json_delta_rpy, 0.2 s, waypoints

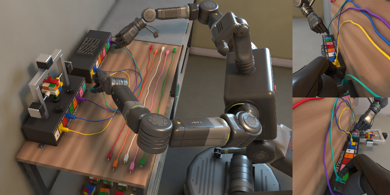R 716 -287 47, 76 -1 -65, 3 100 2, 1, tips 15 36 124, 16 59 125, 7 45 63, -10 42 56, -22 42 50. L 716 49 47, 76 1 -65, -3 100 -2, 2, tips 15 -35 124, 17 -58 126, 7 -45 63, -10 -43 56, -22 -42 51. Base. Camera 275 922 930, 16 -69 -70, -97 -23 0

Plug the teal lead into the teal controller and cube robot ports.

{"right": {"position": {"x": 3.0, "y": 0.7, "z": -1.6}, "rotation": {"roll": 0.1, "pitch": -0.3, "yaw": 1.5}, "grip": 0.00, "thumb": {"thumb_x": 1.1, "thumb_y": 11.5, "thumb_z": -4.1}, "index": {"index_x": 1.7, "index_y": -10.9, "index_z": -3.9}, "middle": {"middle_x": 0.0, "middle_y": 0.0, "middle_z": -0.1}, "ring": {"ring_x": -0.2, "ring_y": 0.2, "ring_z": -0.2}, "little": {"little_x": 0.4, "little_y": 0.0, "little_z": -0.1}}, "left": {"position": {"x": 3.3, "y": 0.4, "z": -2.1}, "rotation": {"roll": 0.0, "pitch": -0.2, "yaw": -1.1}, "grip": 0.00, "thumb": {"thumb_x": 1.5, "thumb_y": -12.1, "thumb_z": -3.6}, "index": {"index_x": 1.4, "index_y": 11.3, "index_z": -4.1}, "middle": {"middle_x": 0.0, "middle_y": -0.1, "middle_z": 0.0}, "ring": {"ring_x": -0.2, "ring_y": -0.3, "ring_z": -0.1}, "little": {"little_x": 0.7, "little_y": 0.9, "little_z": 0.4}}, "base": {"forward": 0.1, "left": 0.0, "turn_left": 0.0}}
